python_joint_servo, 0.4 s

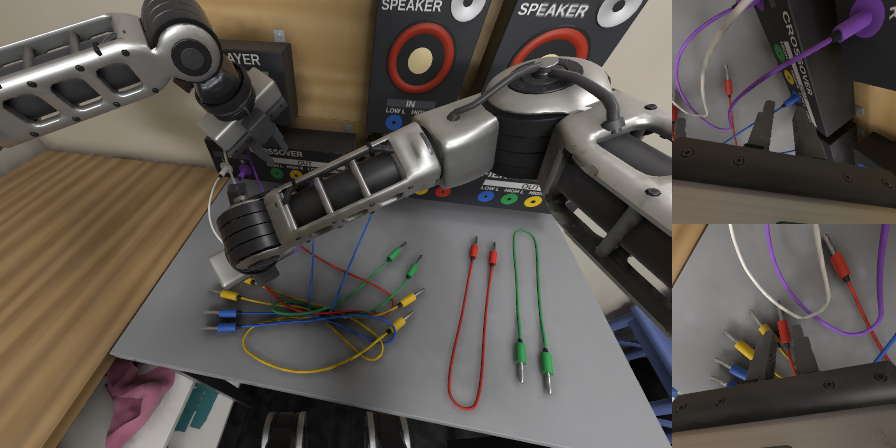R joints 91 -5 -110 101 58 -63 81, 368 145 842, 37 28 -89, 60 -80 0, 20. L joints 87 40 -78 105 74 -78 108, 513 108 983, 41 -21 -89, 59 -68 43, 23. Torso joints 373. Base. Head 0 49. Camera 118 0 1243, 66 0 -75, 0 -100 0
right.servo_j([1.590, -0.083, -1.915, 1.756, 1.021, -1.093, 1.406])
right.gripper.move(0.020)
left.servo_j([1.518, 0.704, -1.365, 1.837, 1.288, -1.366, 1.892])
left.gripper.move(0.023)
torso.move(0.373)
base.move(0.000, 0.000, 0.000)
head.move(-0.001, 0.855)

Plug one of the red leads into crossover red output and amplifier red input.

right.servo_j([1.535, -0.148, -1.923, 1.545, 1.129, -1.045, 1.214])
